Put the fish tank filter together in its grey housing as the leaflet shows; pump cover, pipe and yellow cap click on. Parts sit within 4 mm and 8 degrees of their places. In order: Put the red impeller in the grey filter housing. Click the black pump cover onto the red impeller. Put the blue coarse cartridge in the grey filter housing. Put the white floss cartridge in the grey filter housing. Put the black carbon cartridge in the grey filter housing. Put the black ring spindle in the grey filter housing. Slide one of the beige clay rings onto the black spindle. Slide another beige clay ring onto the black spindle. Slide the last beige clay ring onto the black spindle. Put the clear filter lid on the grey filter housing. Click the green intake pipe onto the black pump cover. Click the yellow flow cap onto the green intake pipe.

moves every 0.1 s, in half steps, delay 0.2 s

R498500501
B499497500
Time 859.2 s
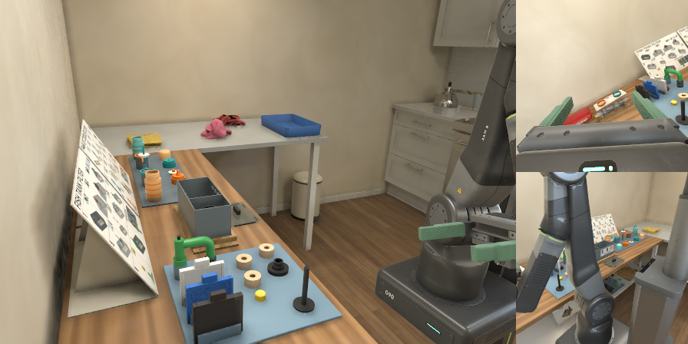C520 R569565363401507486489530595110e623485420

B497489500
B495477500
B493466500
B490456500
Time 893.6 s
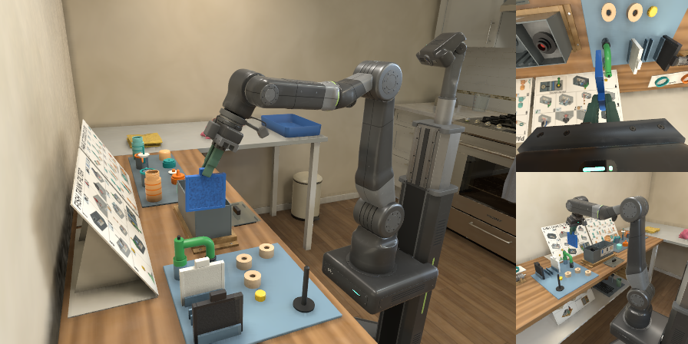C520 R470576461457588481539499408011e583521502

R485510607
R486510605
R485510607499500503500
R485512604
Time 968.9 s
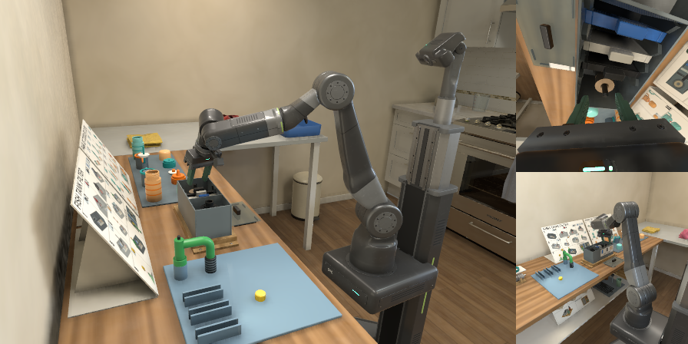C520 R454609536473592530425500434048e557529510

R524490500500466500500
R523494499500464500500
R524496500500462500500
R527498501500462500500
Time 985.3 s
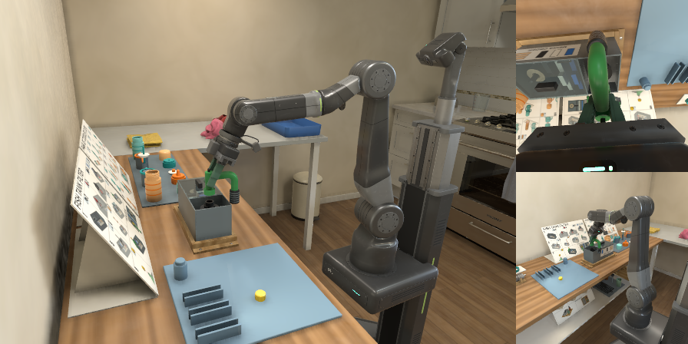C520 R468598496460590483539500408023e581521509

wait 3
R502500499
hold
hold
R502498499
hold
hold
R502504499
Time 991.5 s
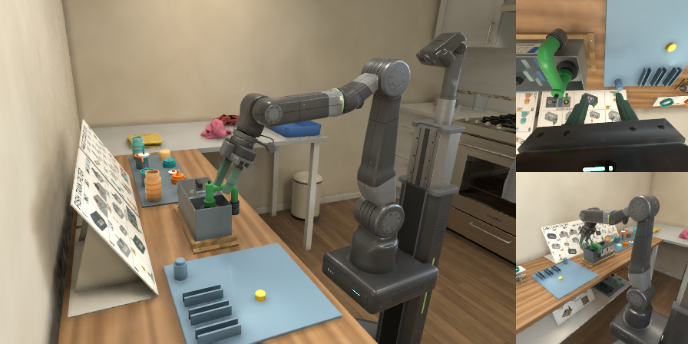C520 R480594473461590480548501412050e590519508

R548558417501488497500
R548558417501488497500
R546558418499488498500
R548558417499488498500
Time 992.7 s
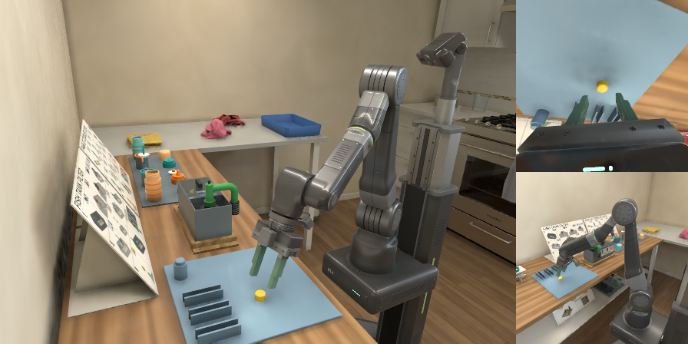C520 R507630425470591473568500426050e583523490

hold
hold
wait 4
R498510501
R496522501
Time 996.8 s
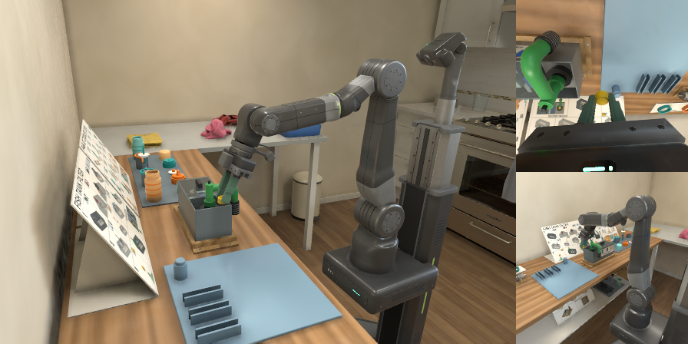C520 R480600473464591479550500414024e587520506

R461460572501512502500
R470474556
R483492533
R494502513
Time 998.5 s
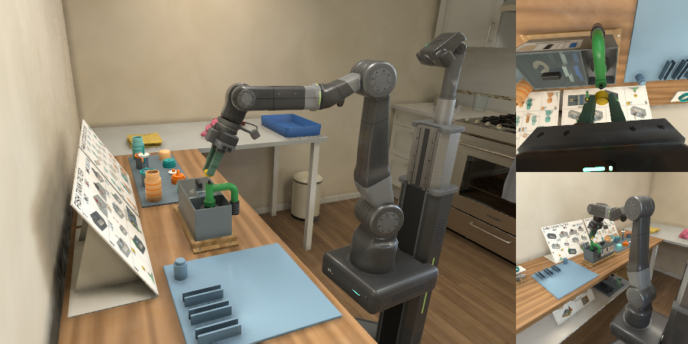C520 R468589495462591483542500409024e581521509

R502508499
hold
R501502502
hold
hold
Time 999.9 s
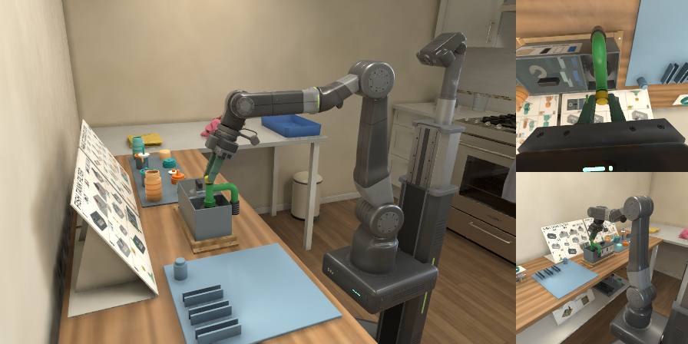C520 R468594496463591483542499409024e580521508

hold
R500506500
R500508500
R500510500
R500512500
R500512500
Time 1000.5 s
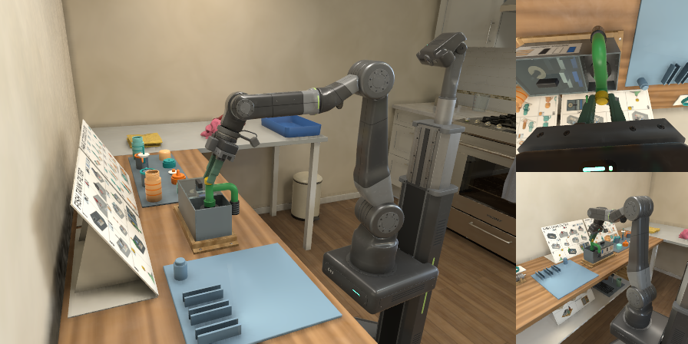C520 R468595495463591482542500409024e580521508

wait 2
R500510500502500499504
R502508499502500499507
R502504499
R502502499499500498500
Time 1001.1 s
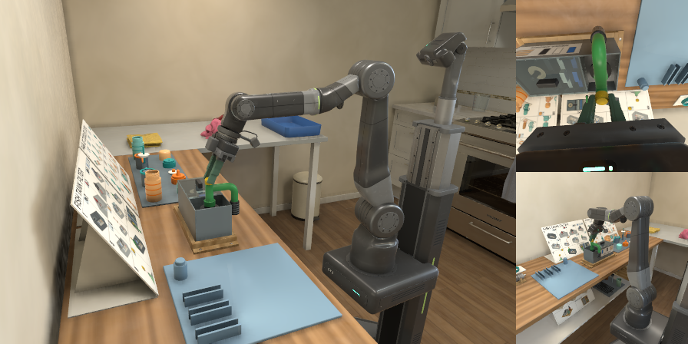C520 R468595495463591483542500409024e580521508

R502498499
R503496501
hold
R502494499
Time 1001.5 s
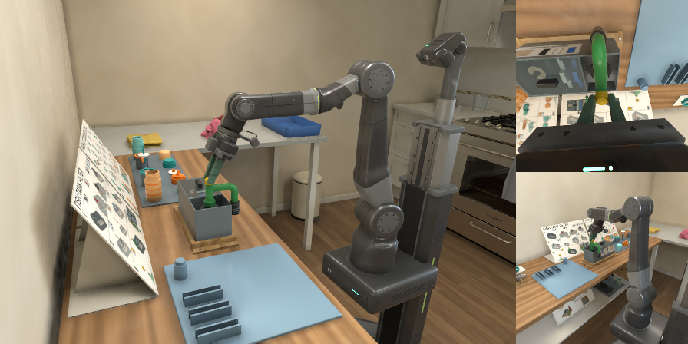C520 R468595495463591483542500409024e580521508

hold
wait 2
R503494501498500501520
hold
hold
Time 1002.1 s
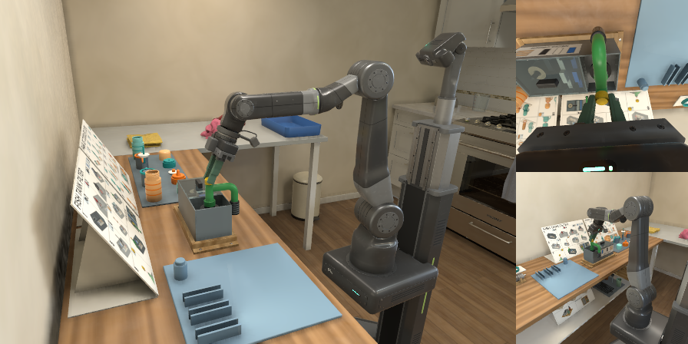C520 R468595495464592483542500409024e580521508

hold
hold
hold
R503492501
R506480501
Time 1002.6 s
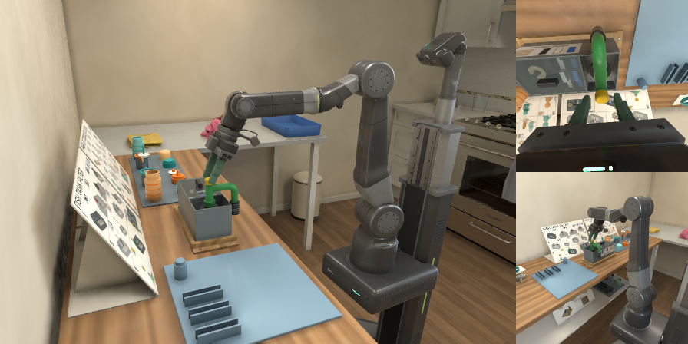C520 R468594495463591482542499409044e580521509

R509460503
R516436506
R523418509
R528412513
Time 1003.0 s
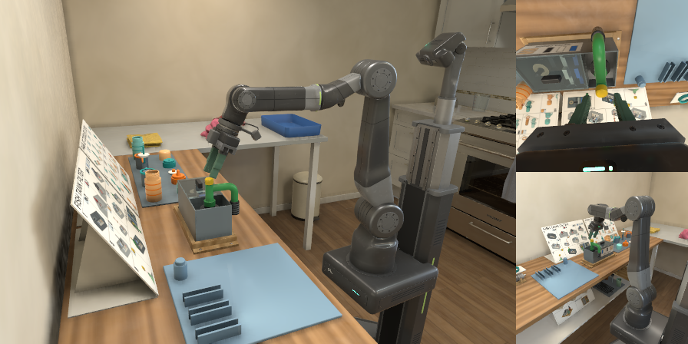C520 R469588496463591482542499409044e582521509

R532412515
R534414515
R532424512
R526442509
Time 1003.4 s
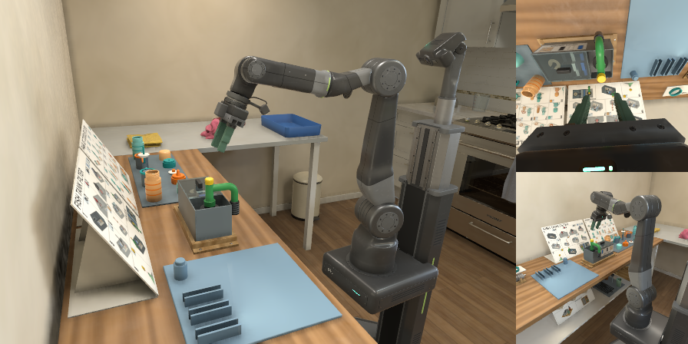C520 R474571499463591482542499409044e589519511

R517462508
R509478506
R504490502
hold
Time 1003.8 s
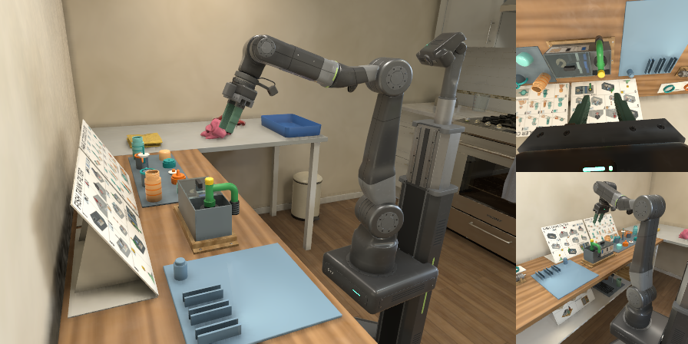C520 R480558501463591482542499409044e593519512

hold
hold
hold
hold
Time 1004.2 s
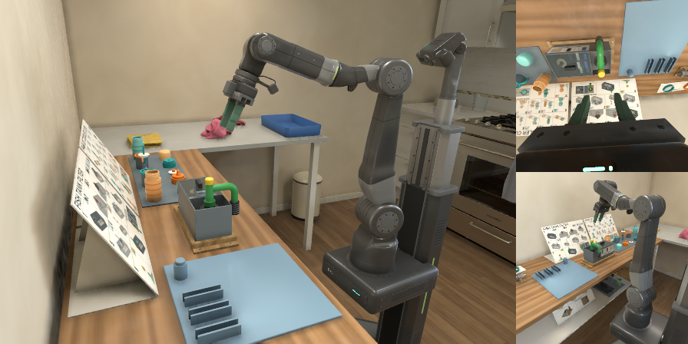C520 R480557501463591482542499409044e593519512

hold
hold
hold
hold
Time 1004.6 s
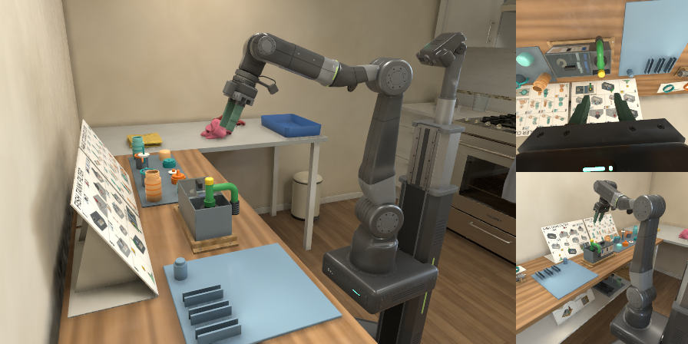C520 R480557501463591482542499409044e593519512

done
